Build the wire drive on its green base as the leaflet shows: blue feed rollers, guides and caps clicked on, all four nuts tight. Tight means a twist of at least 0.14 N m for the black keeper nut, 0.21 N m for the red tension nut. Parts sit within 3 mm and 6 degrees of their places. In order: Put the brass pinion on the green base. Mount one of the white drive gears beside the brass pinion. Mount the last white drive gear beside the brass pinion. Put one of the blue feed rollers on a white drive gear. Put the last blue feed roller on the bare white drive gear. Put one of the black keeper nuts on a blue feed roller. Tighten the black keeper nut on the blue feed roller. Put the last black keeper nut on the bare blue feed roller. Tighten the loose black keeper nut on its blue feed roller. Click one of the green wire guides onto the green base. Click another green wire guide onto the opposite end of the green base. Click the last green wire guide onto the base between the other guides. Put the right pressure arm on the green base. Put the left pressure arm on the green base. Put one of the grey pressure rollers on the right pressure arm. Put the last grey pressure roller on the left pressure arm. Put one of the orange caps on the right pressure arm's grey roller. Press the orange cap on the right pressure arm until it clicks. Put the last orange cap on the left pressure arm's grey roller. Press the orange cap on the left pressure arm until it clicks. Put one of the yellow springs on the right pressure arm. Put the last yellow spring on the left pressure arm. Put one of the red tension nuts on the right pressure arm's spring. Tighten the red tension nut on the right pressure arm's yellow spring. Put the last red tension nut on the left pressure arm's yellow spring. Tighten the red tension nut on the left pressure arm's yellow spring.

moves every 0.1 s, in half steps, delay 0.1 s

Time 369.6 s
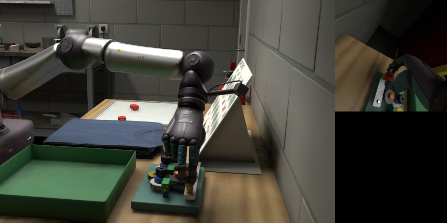C514 R516581452500600500475500403028t515525624i524567626m506569626r490542556l478542551e443523524

R495500502500382500500t500497501m500503500r500500505l501498505
R496500500501376498500i499501500r500499503l500499503
R497500501501374498500r500500502l500500502
R497498501499374497500r500500502l500500502
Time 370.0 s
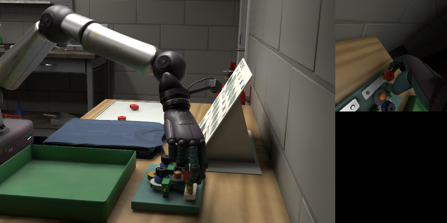C514 R515582453499600501537501407039t515520625i524573625m506574626r490541561l479539555e431507523

R498496499499376497500r500500502
R498494499500376496500r500500502
R499492497500376496500t500500499r500500502l501500502
R498492495502376495500r500500502
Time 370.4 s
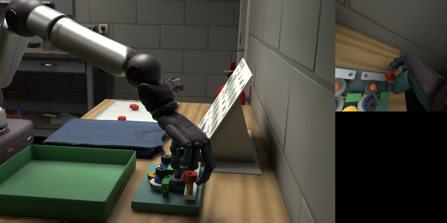C514 R515582453498600500589502455038t515520625i523573625m506574626r490541563l478539557e416504503

R498492495502388495500r500500502
R496496494503404497500l500500501
R495498496502436496500
hold
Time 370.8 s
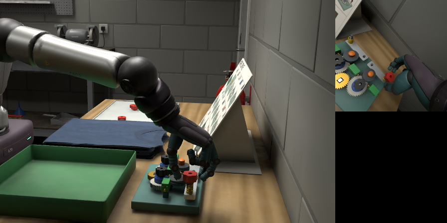C514 R516581453499600500598501520038t515520624i523573625m506574626r490541566l479539559e412518486

hold
hold
hold
hold
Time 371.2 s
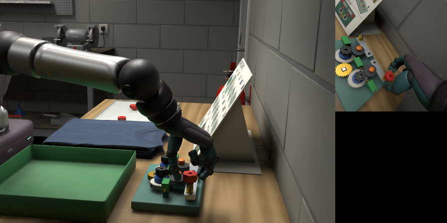C514 R515581452500600500594500534038t515520624i523573625m506574626r490541566l479539559e414523483

Rt500504500i500496500m501494499
R498498504500502500500
R498498504500504500500i500496500m500495500
R499496502500506500500t500503500i500496500m500496500
R497496501500508500500t500503500i500496500m500496500
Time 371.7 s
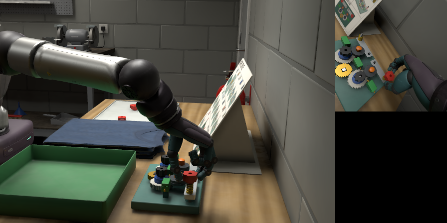C514 R515582452500600500594500533030t515524624i523569625m507568625r490541566l479539559e414523484

R497498501500512500500t500503500i500496500m500495500
R497498501500528500500t500499500i500496500m499500500
R497498501500548500500t500503500i500499500m500498499
R497498503499576502500t501508498i500497499m500496498r500500497l500501498
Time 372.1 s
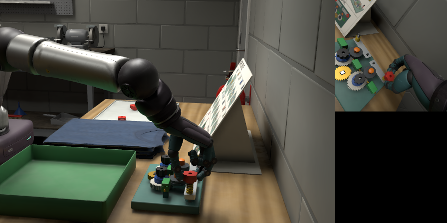C514 R516581452500600501597500526026t515525624i524566625m506566626r490541566l479539559e413520484

R498500504499600502500m500495498l501500497
R498500504499614502500t501508498i499496499m500494498r500500497
R498500504498622499500t501509498i499496499m499493498r500500497l501501498
R497498503498622499500t501510498i499495499r500500497l501500498e573462640
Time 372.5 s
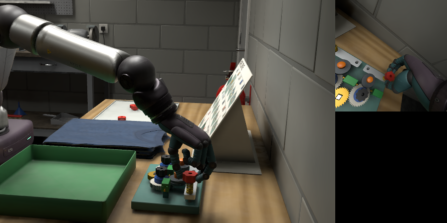C514 R516582452499600501597501475024t515527624i524565625m506567625r490540563l479539557e413507496

R497496503498624499500l500500498
R497496501497624501500r500500497l500500498
R499496502497624501500i499494498m500492497l500500498
R499496502497624503500r500501497l500501498
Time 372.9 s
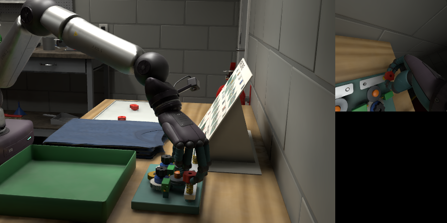C514 R515582452500600502557502418024t515528624i524566625m506567625r490540560l479540554e425504518

R499496502497622503500
R499496502497612501500t500505498i499497499m500495498l500501498
R498496504497594501500t500507498r499501498
R498498504498562499500t500508498m500495498l500501499
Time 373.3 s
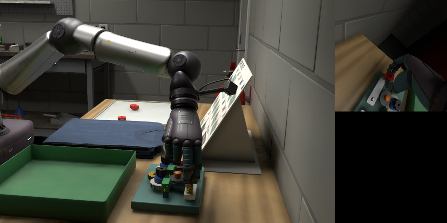C514 R516582452500600501489501401024t515527624i524565625m506566625r490541557l479541552e440518526

Rt501510498i500496499m500494498
Rt501508498i500497499r500502499
Rt501506499m500495498
hold
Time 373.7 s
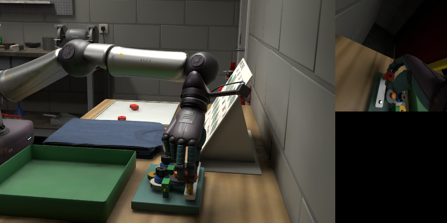C514 R516582452501600500463500407024t515527624i524565625m506567625r490542556l478541551e445530522

Rm500494498
R497498503502498501500t501503499i500498500m500497499
R497498503500496500500t500500499i500499500m500499500
R497496503500482500500t500498500i500502500m500502500
R497496503500462500500t500496500i500504500m500504500
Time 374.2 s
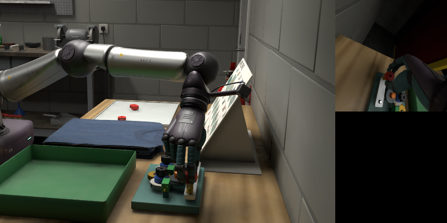C514 R516582452500600500464500407025t515527624i524566625m506567626r490543556l478542551e445529522

R497498503500434500500t500495501i500505500m500505500
R497498501500406500500t500497500e440392517
R496498500500386500500t500498500i500503500r500498503l501498502
R496498500500376500500t500499500r500499503l500498505
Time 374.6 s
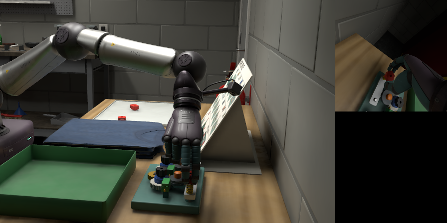C514 R516582453500600501495501400035t515522624i524571625m506572626r490543556l478542551e439517526

R495500502499374497500r500498506l500499504
R497500501499374497500t500499500r500499503l500499503
R498498499499374497500r500497504
R499496497499372497500i499501500r500498503l500500502
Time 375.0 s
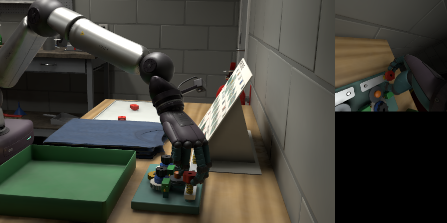C514 R515582453499600501563502422037t515521624i524572625m506573626r490541561l478540555e424503517

R497492497500372496500r500499503l501500502
R498492495502372496500
R496492494502380496500r500500502l501500502
R496494494503392497500r500501502l500500502
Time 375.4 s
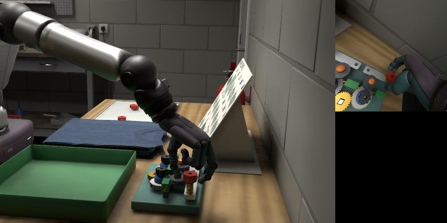C514 R516582453498600499599502485037t515521624i523573625m506573626r490539564l479539558e412509494

R494496495503418497500
R495498498503452497500
hold
hold
